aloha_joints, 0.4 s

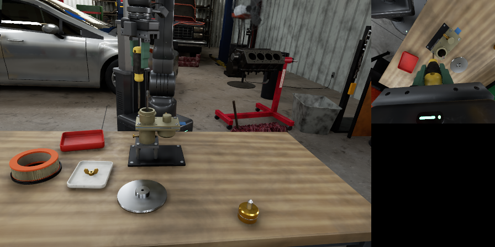R joints 47 11 79 0 90 -138, 279 -332 303, 0 0 -100, 100 2 0, 32. Torso joints 385. Base. Camera 863 -846 439, -56 73 -39, 77 63 7
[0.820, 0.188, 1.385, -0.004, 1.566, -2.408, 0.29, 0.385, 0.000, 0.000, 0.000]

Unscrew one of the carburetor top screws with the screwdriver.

[0.816, 0.189, 1.314, -0.001, 1.640, -1.473, 0.20, 0.385, 0.000, 0.000, 0.000]
